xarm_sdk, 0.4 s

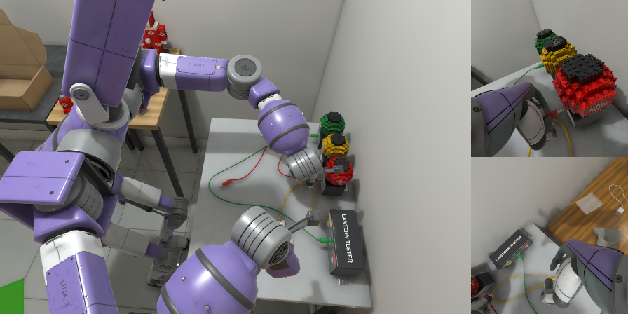R 508 -192 202, 9 73 -68, 30 -67 -68, 9, tips 18 29 106, 18 64 107, 7 43 74, -10 40 66. L 608 56 30, 22 -16 -96, 4 -98 17, 0, tips 18 -38 105, 19 -59 107, 7 -45 63, -10 -43 56. Base. Camera 430 -422 823, -6 58 -81, 100 8 -2
right.set_servo_cartesian([508.4, -192.2, 202.0, -134.9, -15.9, 8.5])
right.set_gripper_position(84)
right.move_thumb(17.7, 29.4, 106.1)
right.move_index(18.0, 64.4, 107.4)
right.move_middle(6.6, 43.2, 74.2)
right.move_ring(-10.0, 40.1, 65.9)
left.set_servo_cartesian([608.1, 56.3, 29.9, 169.9, -12.5, 4.2])
left.set_gripper_position(0)
left.move_thumb(18.1, -38.0, 105.3)
left.move_index(19.4, -59.2, 107.2)
left.move_middle(6.6, -45.3, 63.0)
left.move_ring(-9.9, -43.0, 55.6)
base.move(0.0, 0.0, 0.0)

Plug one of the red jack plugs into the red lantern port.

right.set_servo_cartesian([508.4, -192.5, 202.0, -134.9, -15.9, 8.5])
right.set_gripper_position(86)
right.move_thumb(17.8, 29.4, 106.1)
right.move_index(18.0, 64.3, 107.3)
right.move_middle(6.6, 43.2, 74.3)
right.move_ring(-10.0, 40.1, 66.0)
left.set_servo_cartesian([615.8, 56.2, 30.5, 169.9, -10.8, 3.7])
left.move_thumb(18.9, -46.0, 100.8)
left.move_index(20.3, -50.9, 103.2)
left.move_middle(6.6, -44.9, 63.3)
base.move(-0.1, 0.0, 0.0)
